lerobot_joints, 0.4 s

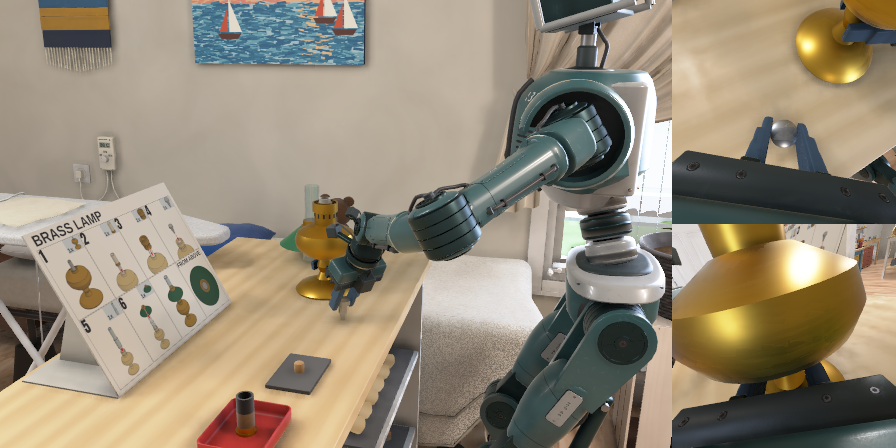R joints 31 21 -51 71 -54 27 -94, 556 8 58, 46 87 -17, 88 -47 0, 38. L joints 60 52 -89 109 -129 47 27, 468 155 40, 39 -32 -86, -64 -77 0, 30. Torso joints 416. Base. Camera 117 1373 566, 28 -92 -27, -96 -29 0
{"right_j1.pos": 31.0, "right_j2.pos": 21.4, "right_j3.pos": -50.5, "right_j4.pos": 70.7, "right_j5.pos": -54.0, "right_j6.pos": 27.1, "right_j7.pos": -93.8, "right_grip.pos": 35, "left_j1.pos": 59.6, "left_j2.pos": 52.2, "left_j3.pos": -88.8, "left_j4.pos": 108.9, "left_j5.pos": -129.5, "left_j6.pos": 47.2, "left_j7.pos": 27.2, "left_grip.pos": 27, "t1.pos": 415.6, "forward.pos": 0.0, "left.pos": 0.0, "turn_left.pos": 0.0}

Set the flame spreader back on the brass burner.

{"right_j1.pos": 31.0, "right_j2.pos": 21.4, "right_j3.pos": -50.5, "right_j4.pos": 70.7, "right_j5.pos": -54.0, "right_j6.pos": 27.1, "right_j7.pos": -93.7, "right_grip.pos": 26, "left_j1.pos": 65.5, "left_j2.pos": 53.7, "left_j3.pos": -85.2, "left_j4.pos": 114.4, "left_j5.pos": -122.8, "left_j6.pos": 54.8, "left_j7.pos": 26.7, "left_grip.pos": 23, "t1.pos": 415.7, "forward.pos": 0.0, "left.pos": 0.2, "turn_left.pos": 0.0}
